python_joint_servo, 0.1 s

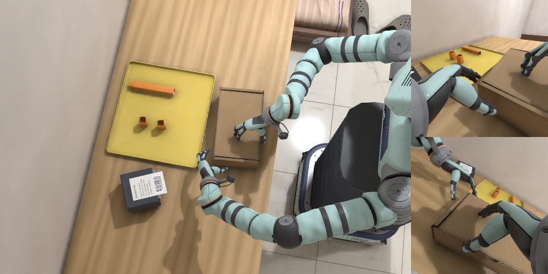R joints 53 22 -48 107 52 -100 107, 493 41 871, 0 34 -94, 100 1 0, 76, tips 13 -4 105, 18 82 105, 4 87 105. L joints 87 47 -110 61 -4 46 120, 597 127 843, -36 -59 -72, -86 52 0, 73, tips 13 3 105, 18 -83 106, 3 -82 105. Torso joints 221. Base. Camera 517 577 2567, 7 -29 -95, -98 -18 -2
right.servo_j([0.925, 0.376, -0.842, 1.872, 0.900, -1.742, 1.867])
right.gripper.move(0.076)
right.move_thumb(0.013, -0.004, 0.105)
right.move_index(0.018, 0.082, 0.105)
right.move_middle(0.004, 0.087, 0.105)
left.servo_j([1.521, 0.826, -1.924, 1.059, -0.077, 0.800, 2.098])
left.gripper.move(0.073)
left.move_thumb(0.013, 0.003, 0.105)
left.move_index(0.018, -0.083, 0.106)
left.move_middle(0.003, -0.082, 0.105)
torso.move(0.221)
base.move(0.000, 0.000, 0.000)

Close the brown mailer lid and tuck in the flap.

right.servo_j([0.942, 0.369, -0.820, 1.883, 0.952, -1.795, 1.887])
right.gripper.move(0.067)
right.move_thumb(0.013, 0.000, 0.105)
right.move_index(0.018, 0.077, 0.105)
right.move_middle(0.003, 0.081, 0.106)
left.servo_j([1.551, 0.872, -1.935, 1.100, -0.067, 0.732, 2.133])
left.gripper.move(0.053)
left.move_thumb(0.013, -0.008, 0.105)
left.move_index(0.018, -0.074, 0.105)
left.move_middle(0.003, -0.070, 0.105)
